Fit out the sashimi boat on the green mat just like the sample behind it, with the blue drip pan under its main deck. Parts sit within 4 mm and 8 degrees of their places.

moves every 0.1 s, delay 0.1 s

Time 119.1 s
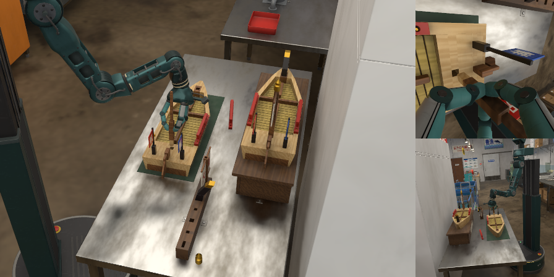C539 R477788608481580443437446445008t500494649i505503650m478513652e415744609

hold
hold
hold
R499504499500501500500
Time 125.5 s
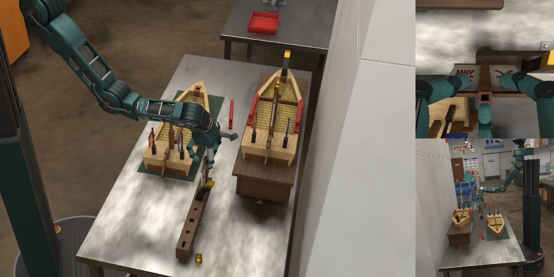C539 R505789570500600500432500426043t500470652i526515652m474515652e431733579

Rt500504500i496498500m503498500
Rt500504500i496498500m503498500
Rt500504500i496498500m503498500
Rt500504500i496498500m503498500
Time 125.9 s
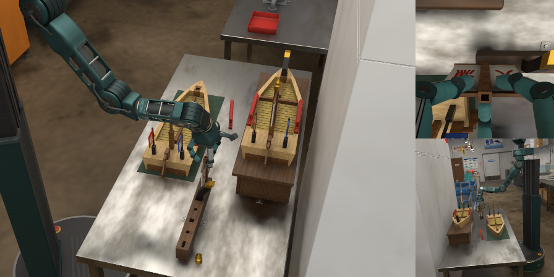C539 R505789570500600500432500426033t500476652i521512652m478513652e431733579

Rt500504500i496498500m503498500
Rt500504500i496498500m503498500
Rt500504500i496498500m503498500
Rt500504500i496498500m503498500
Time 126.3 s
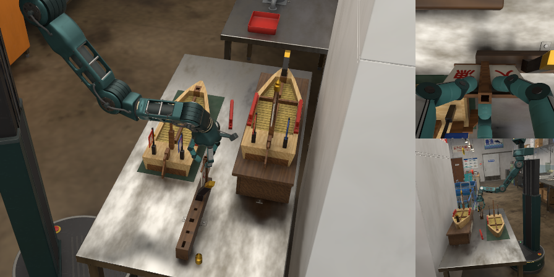C539 R505789570500600500432500426024t500481652i517510652m481511652e431733579

Rt500504500i496498500m503498500
Rt500499500i499500500m503498500
Rt500499500m503498501
Rm503498501
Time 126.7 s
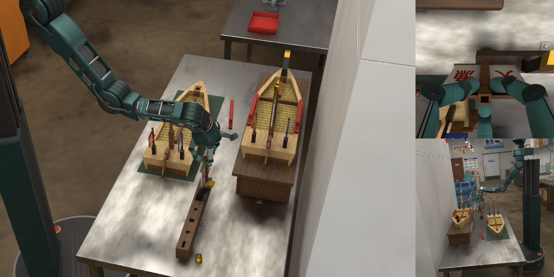C539 R505789570500600500432500426019t500482653i515509653m484509652e431733579

Rm504498500
Rm505497500
Rt500502499i496498498m504498498
Rt500507497i491495495m509495495
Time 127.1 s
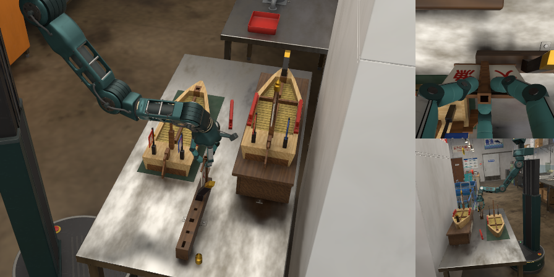C539 R505789570500600500432500426017t500482653i515509653m487507653e431733579

Rt500511495i485491492m514492491
R500499500t500512495i485491492m515491491
R500493500t500511495
R500486500
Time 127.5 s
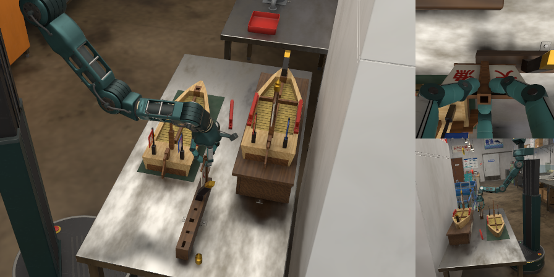C539 R505788570500600500432500427014t500483652i513508652m488507652e431733579

R500482500
R500481500
R500481500
R500484500
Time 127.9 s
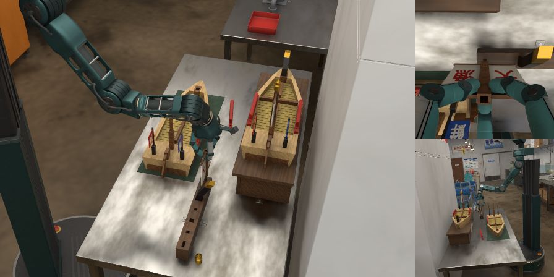C539 R505781570500600500432500426014t500483652i513508652m488507652e432733579

R500490500
hold
hold
hold
R502492505
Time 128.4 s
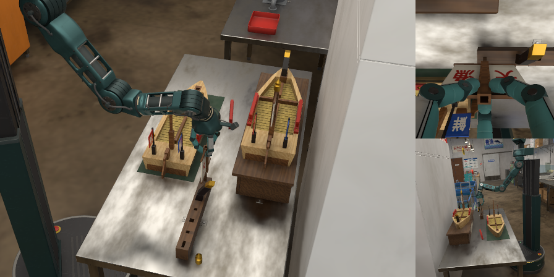C539 R505778570500600500432500426014t500483652i513508652m488507652e432732579

R504482510
R507473517
R508467523500499501500
R510461530
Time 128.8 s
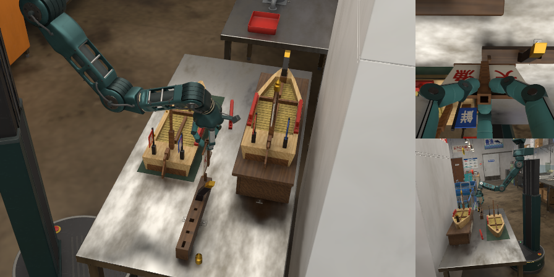C539 R507770575500600500432500426014t500483652i513508652m488507652e436730581

R511459533500499501500
R511461531500499501500
R509466527
R506474521500500501500
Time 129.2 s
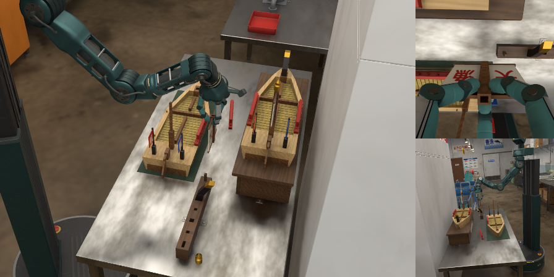C539 R511753588498600500433499425014t500483652i513508652m488507652e443725587

R504482515
R502491508
hold
R500499500
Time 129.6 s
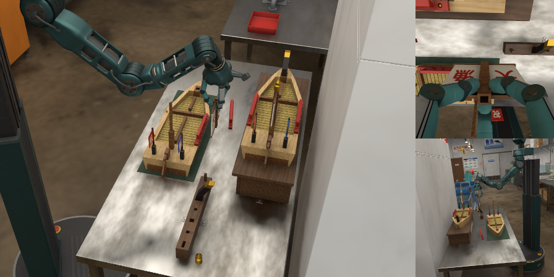C539 R512747593498600499433498425014t500483652i513508652m488507652e446722589

Ri485493492
Ri485493492 B499500500
Ri485493492m514492492 B492500500
Ri485493492 B478500499
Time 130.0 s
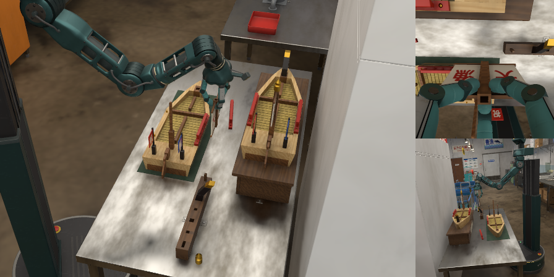C539 R512747593498600500433498425014t500483652i513508652m488507652e445722588

Ri485493492 B462500498
Ri485493492 B450500498
Ri485493492 B444500497
Ri485493492 B444500497
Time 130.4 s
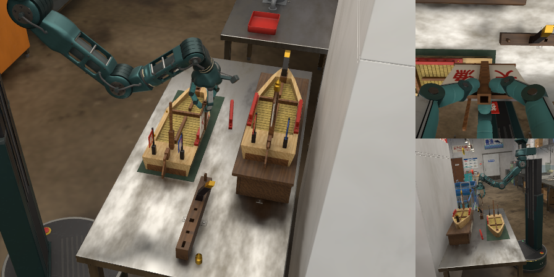C539 R496747589497600500433498426014t500483652i513508652m488507652e426722583

Ri485493492 B449500497
Ri485493492 B460500498
Ri485493492 B475500499
R505503501i485493492 B490500500
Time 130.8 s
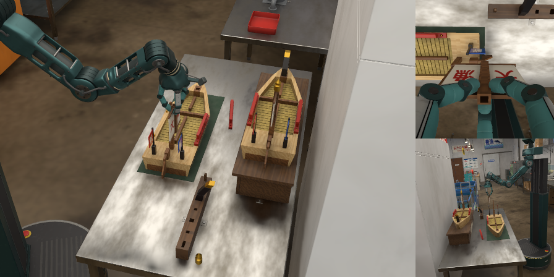C539 R476746583498600500433499426014t500483652i513508652m488507652e411722579

Ri485493492
Ri485493492
Ri485494492
Ri485494492
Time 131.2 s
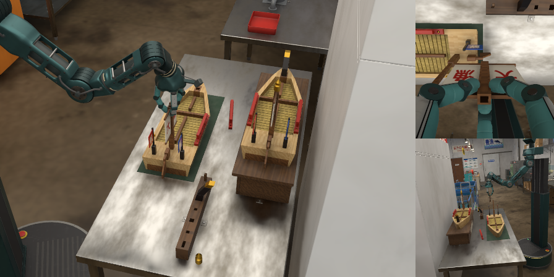C539 R476747583498600500433498426014t500483652i513508652m488507652e409722579

Ri485494492
Ri485494492
Ri485494492
Rt500511495i485494492
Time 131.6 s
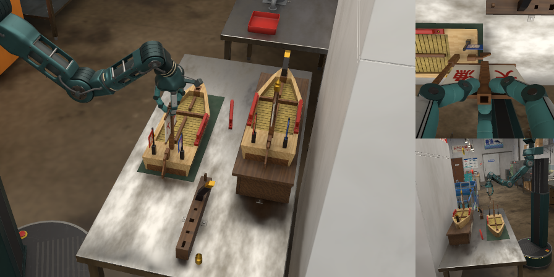C539 R475746583498600500433498426014t500483652i513508652m488507652e408722579

Ri485494492
Ri485494492
R500495503i484494492
R501489509i484494492
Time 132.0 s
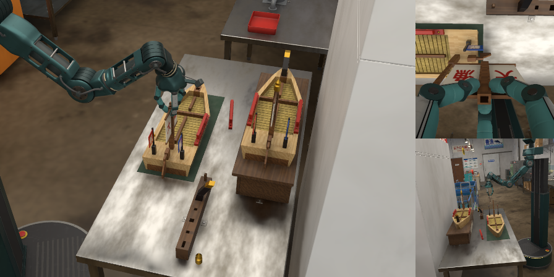C539 R475747583498600500433498426014t500483652i513508652m488507652e409722579

R503482516500500499500i484494492
R505477522500501498500i484494492
R505472528500501498500i484494492
R503469533501501498500i484494492
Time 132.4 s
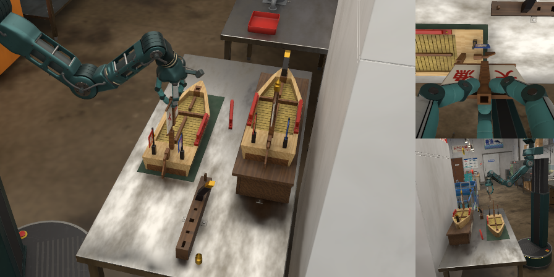C539 R477738590500600500432500427014t500483652i513508652m488507652e412719583

R499473535i484494492
R495483534i484494492m513492492
R492495527501499502500i484494492
R492505518501499503500i484494492
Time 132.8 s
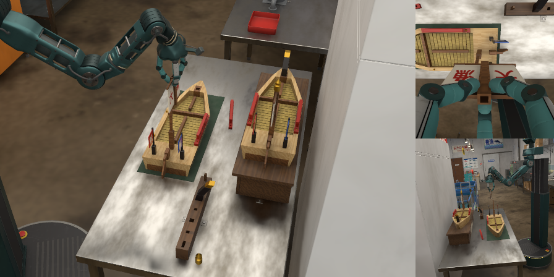C539 R476729603501600501432501427014t500483652i513508652m488507652e414716589

R494507510500500503500i484494492
Ri484494492
Ri484494492
Ri484495492
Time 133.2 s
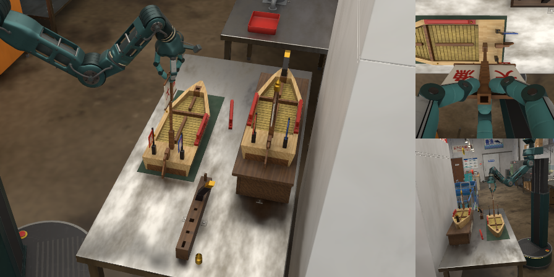C539 R473731609498600501432499427014t500483652i513508652m488507652e414717592

Ri484495492
R500503500t499511494i484495492
R499506500t499511494i484495492
R499508500i484495492
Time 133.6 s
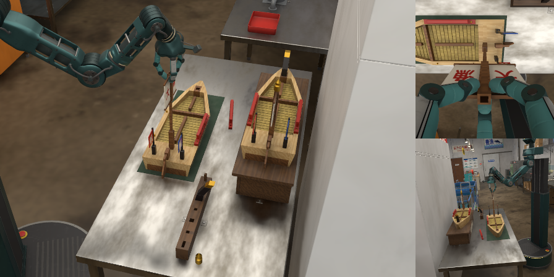C539 R473732608497600501432499427014t500484652i513508652m488507652e413718592

R500508500t499511495i484495492
R500510500t499511495i484495492m514492492
R500513500t499511495i484495492
R500518500t499511495i484495492
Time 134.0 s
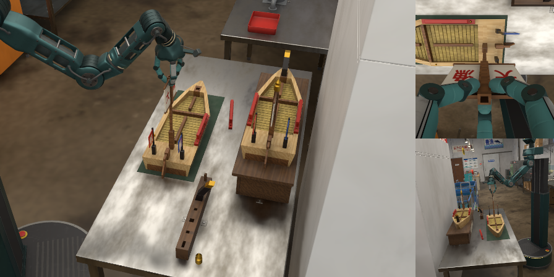C539 R473736608497600501432499427014t500484652i513508652m488507652e411720592

R500523500500500499500t499511495i484495492
R500526500t499511495i484495492
R500527500t499511495i484495492
R500527500t499511495i484495492
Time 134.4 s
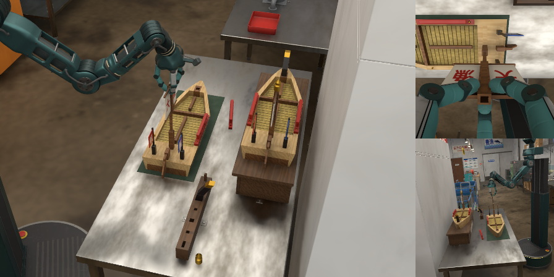C539 R473746608498600501432499427014t500484652i513508652m488507652e407725592

R500527500t499511495i484495492
R500527500t499511495i484495492
R500526500t499511495i484495492
R499525500t499511495i484495492
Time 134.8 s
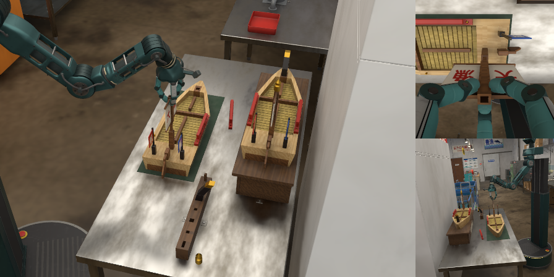C539 R473758608498600501432499427014t500483652i513508652m488507652e403729592

R500522500t499511495i484495492
R500515500t499511495i484495492
R500506500t499511495i484495492
Rt499511495i484495492
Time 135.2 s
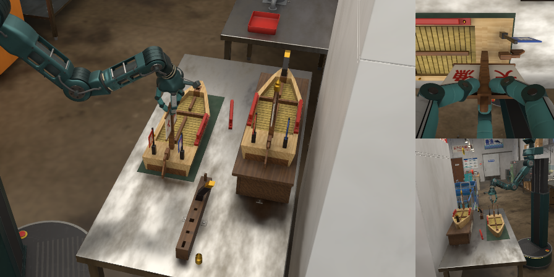C539 R473765608498600501432499427014t500484652i513508652m488507652e401731592

Rt499511495i484495492
Rt499511495i485495492m513492492
Rt500505498i493498497m506496497
Rt500499500i500500501m500500501
Ri501500500m499500500
Rt500498500i501501500m499501500
Rt500498500i502501499m498501499
Rt500497500i503502500m497502500
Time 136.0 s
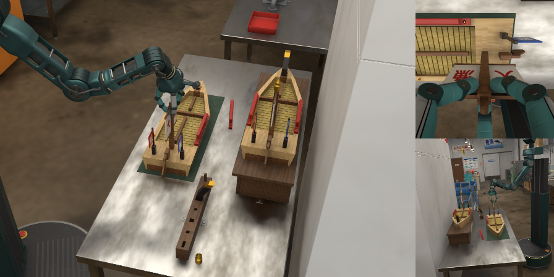C539 R473765608498600501432499427018t500481652i515509652m486508653e400731592

Rt500491500i509505500m490506499
Rt500486500i513507500m486508500
Rt500482500i516509500m483510500
Rt500488500
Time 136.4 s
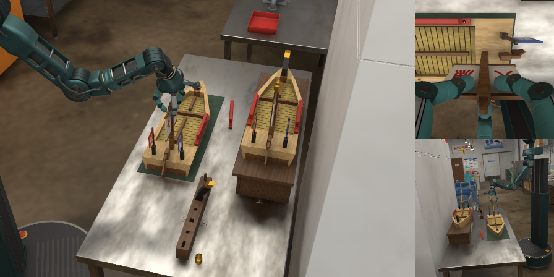C539 R473766608498600501432499427041t500470652i524514652m476514652e400731592

Rm493504500
hold
R500493500
R500483500
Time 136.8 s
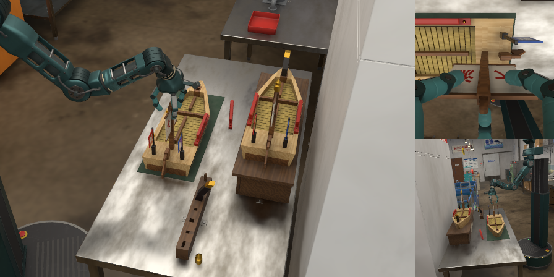C539 R473765608498600501432499427061t500461652i534519652m467519652e401731592

R500476500
R500472500
R495473494501500497500
R487477484503501493500
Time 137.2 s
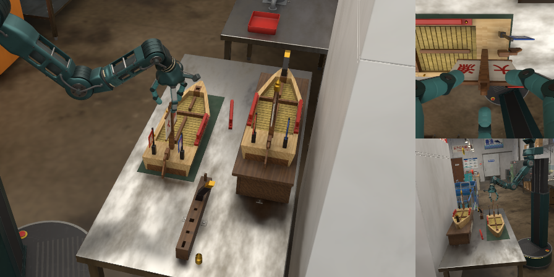C539 R473755608499600501432500427061t500461652i534519652m467519652e403729591

R476489471503502490500
R466503461502502490500
R460514456501502491500
R459520456500502492500
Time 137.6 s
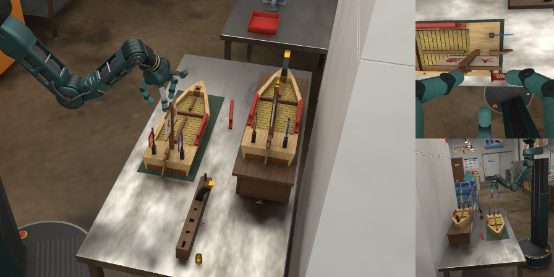C539 R463752595513599505431513429061t500461652i534519652m467519652e388739583

R459524458500502493500
R458526459499503493500
R458526460498503494500
R457526460498503494500
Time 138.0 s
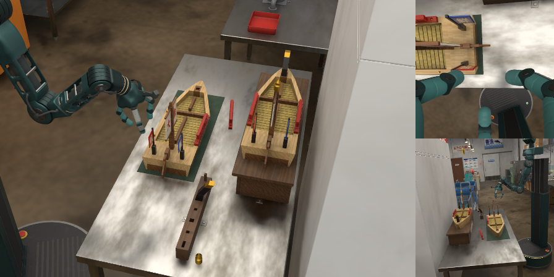C539 R446762576525597504430521431061t500461652i534520652m467519652e365748581

R457526460498504494500
R457526460498505494500
R460525463498505494500
R464523468497504495500
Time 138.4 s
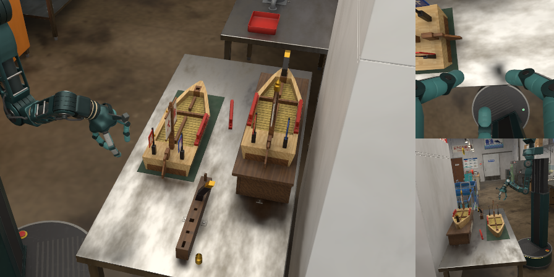C539 R428773559535594500429527435061t500461652i534520652m467519652e348751586

R470518475497504496500
R478513481498504497500
R487508488
R495504495499501500500
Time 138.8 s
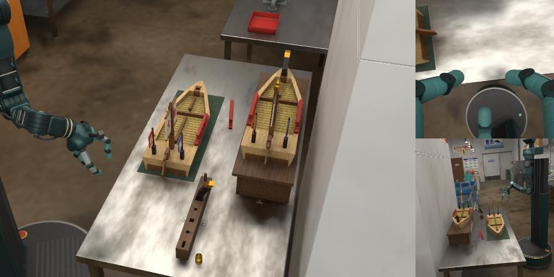C539 R417779549541591496427530438061t500461652i534520652m467519652e343751591

R499501499
hold
R500500500500500500500
B503500500
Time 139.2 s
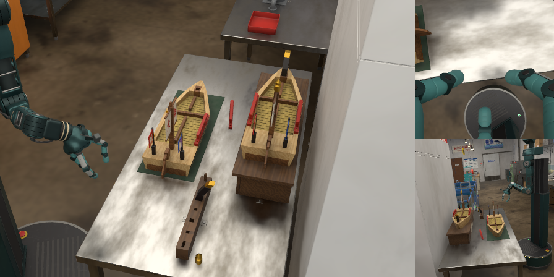C539 R416780548541591495427529438061t500461652i534520652m467519652e343751592

B510500500
B520500500
B530500501
B539500501
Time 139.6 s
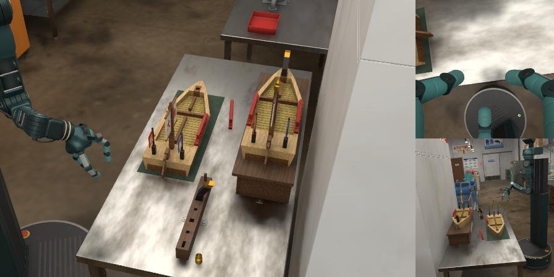C539 R420780549541591495427530439061t500461652i534520652m467519652e350751593

R504501501 B547500501
B554500501
B561500501
B565500501
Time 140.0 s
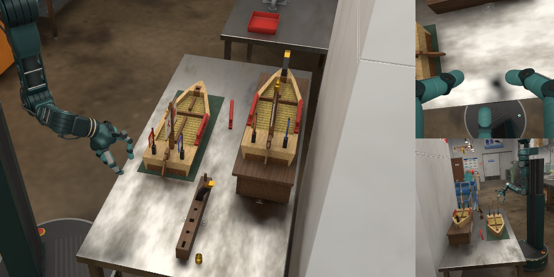C539 R442780554541591495427530438061t500461652i534520652m467519652e372751599

B568500501
B569500501
B570500501
B568500501
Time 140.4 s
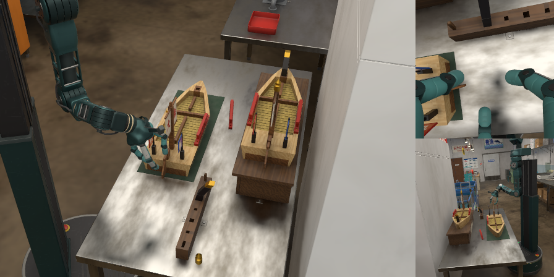C539 R471780561541591495427529438061t500461652i534520652m467519652e401751605

B565500501
B561500501
B555500501
B548500501
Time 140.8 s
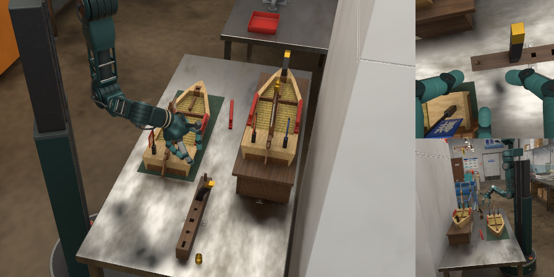C539 R497780568541591496427529438061t500461652i534520652m467519652e426751612

B540500501
B531500501
B522500500
B512500500
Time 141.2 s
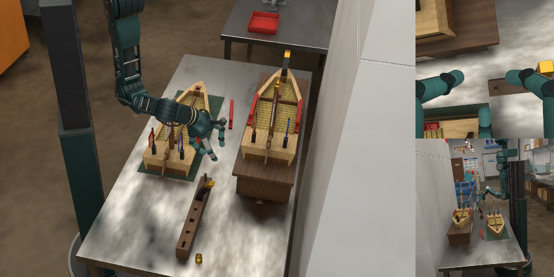C539 R513780572541591496427529438061t500461652i534520652m467519652e440751615

hold
hold
hold
hold
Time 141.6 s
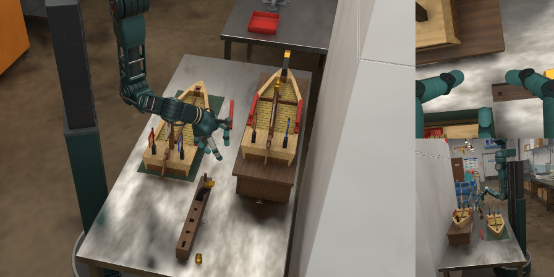C539 R514780572541591496428530438061t500461652i534520652m467519652e441751615

hold
hold
R495503495500502501500
R487505489501505501500
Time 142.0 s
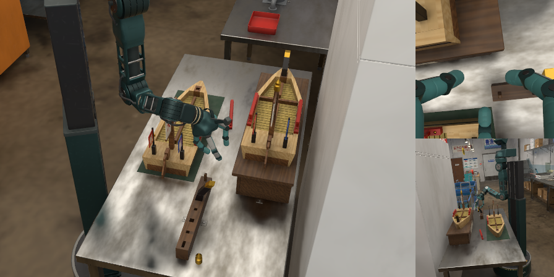C539 R514780572541591496427529438061t500461652i534520652m467519652e441751615

R480509483502508501500
R476512478502511502500
R472516473502513503500
R471520471503514503500
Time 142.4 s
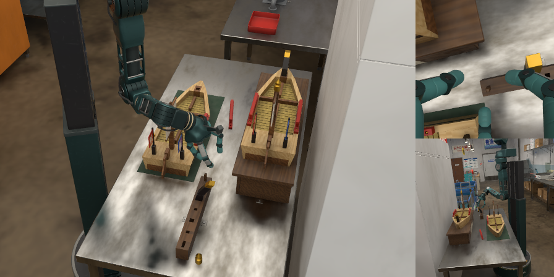C539 R507784565539592493421530447061t500461652i534520652m467519652e441751616

R477523473503514502500
R485523478503512502500
R493521485503508501500
R499517491503505500500
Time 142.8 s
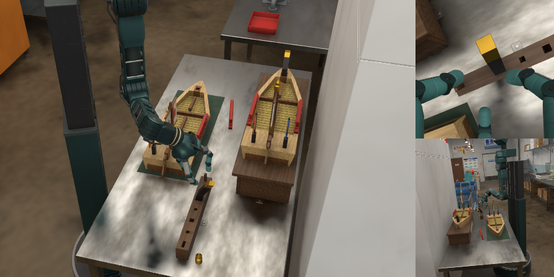C539 R497794553534594491411529466061t500461652i534520652m467519652e442751614

R502510497
hold
R500500500
hold
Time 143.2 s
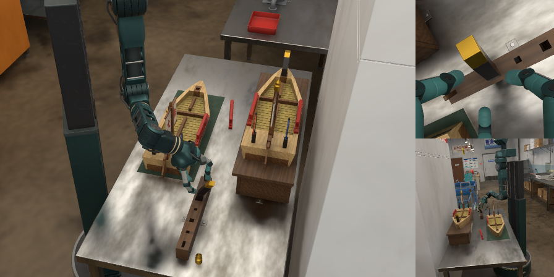C539 R497798551534594492410530469061t500461652i534520652m467519652e443751614

R500501500
R502506500
R503512500501500500500
R504515500
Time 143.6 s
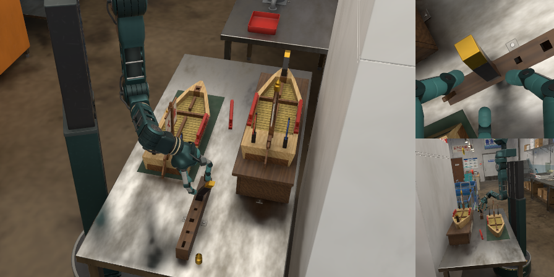C539 R498801551534594493410530469061t500461652i534520652m467519652e443751613

R505516499
R505515499
R505513499
R503508499
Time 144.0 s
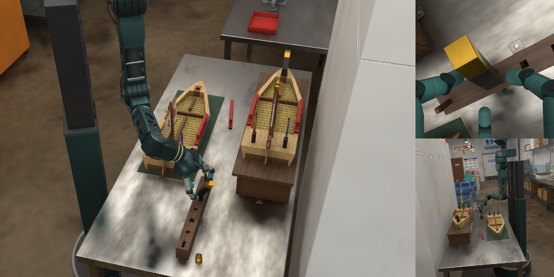C539 R500807551534594493410530469061t500461652i534520652m467519652e443751612

hold
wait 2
R500500501t500504500i496498500m504498500
hold
Rt500504500i496498500m504498500
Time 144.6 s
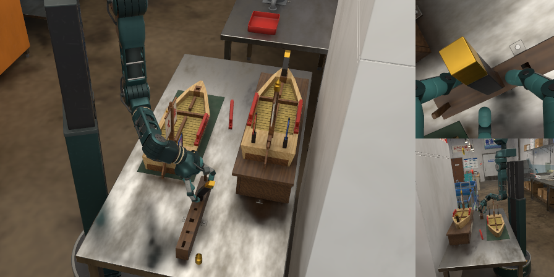C539 R500808551534594493410530469058t500463652i532519652m468518652e443751612

Rt500504500i496498500m504498500
Rt500504500i496498500m504498500
Rt500504500i496498500m504498500
Rt500504500i496498500m504498500
